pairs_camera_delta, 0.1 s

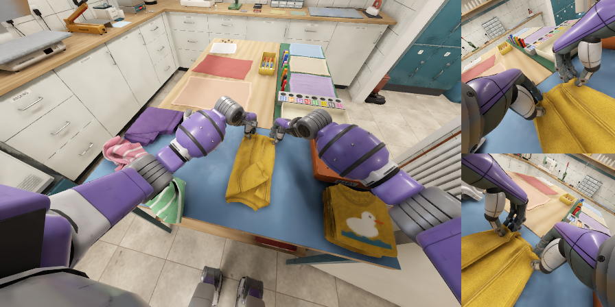R 181 -61 648, -17 56 81, -5 -83 56, 10, tips 15 32 124, 21 58 126, 4 57 125, -13 54 122. L 87 -83 663, 17 62 77, -45 74 -50, 13, tips 15 -32 124, 21 -60 125, 4 -59 125, -13 -54 122. Base. Camera 501, 0 -60 -80

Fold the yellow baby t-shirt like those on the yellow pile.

R: position x=+1 y=+3 z=-1 grip=-10 thumb thumb_x=+0 thumb_y=+3 thumb_z=+0 index index_x=+0 index_y=-6 index_z=+0 middle middle_x=+0 middle_y=-5 middle_z=-1 ring ring_x=+0 ring_y=-6 ring_z=+0 | L: position x=-2 y=+3 z=+0 rotation rx=-0.1 ry=-0.1 rz=+0.0 grip=-13 thumb thumb_x=+0 thumb_y=-5 thumb_z=+0 index index_x=+0 index_y=+5 index_z=+0 middle middle_x=+0 middle_y=+5 middle_z=+0 ring ring_x=+0 ring_y=+6 ring_z=+0
